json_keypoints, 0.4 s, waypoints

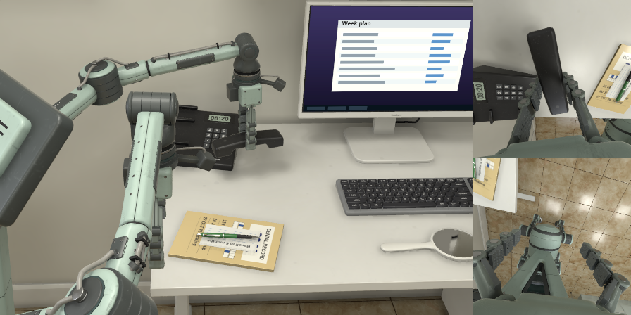R 400 -4 274, 0 0 -100, 0 -100 0, 116. L 601 578 127, 5 2 -100, 22 -98 -1, 38. Camera 448 -866 971, 7 85 -53, 100 -7 3
{"right": {"points": [400.3, -3.7, 394.0, 400.3, 64.3, 274.0, 400.2, -71.7, 274.0]}, "left": {"points": [595.3, 576.2, 247.3, 607.2, 549.9, 127.2, 594.4, 606.8, 127.6]}}

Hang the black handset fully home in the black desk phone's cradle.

{"right": {"points": [400.2, -3.7, 394.1, 400.2, 64.3, 274.1, 400.1, -71.7, 274.1]}, "left": {"points": [531.2, 620.5, 247.4, 558.1, 611.0, 128.4, 528.6, 649.7, 128.6]}}
